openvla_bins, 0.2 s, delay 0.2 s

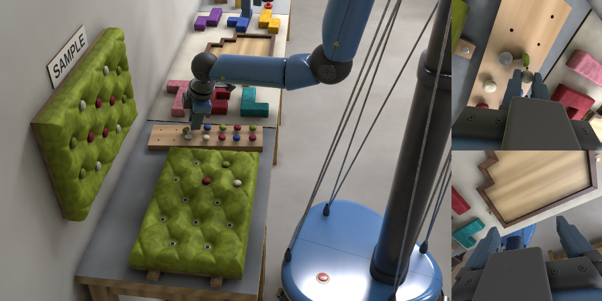R 88 -482 1658, 3 78 63, 40 -59 71, 94. L -90 -83 1431, -17 59 79, -21 -81 55, 20. Base. Camera 886, -3 -78 -63

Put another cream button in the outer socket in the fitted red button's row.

128 128 128 128 128 128 255 126 125 111 123 137 131 0 128 128 128
